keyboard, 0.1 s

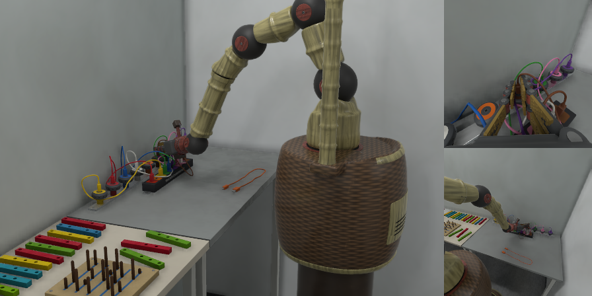R -244 650 2234, -55 30 78, 82 -2 58, 11. Base. Camera 734, 0 28 96, 100 0 0

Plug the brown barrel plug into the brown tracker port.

> z15
